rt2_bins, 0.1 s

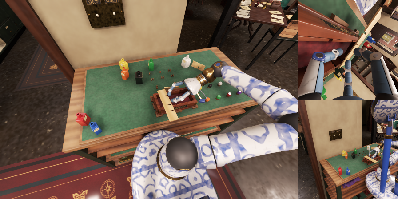R 331 -84 71, -2 82 -57, -1 57 82, 32, tips 0 -24 146, 21 12 147, -21 12 146. Base. Head -15 55. Camera 10 132 577, 55 -15 -82, -26 -97 0

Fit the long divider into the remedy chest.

0 128 130 128 128 128 127 196 128 128 128 128 128 128 128 128 128 128 128 128 128 128
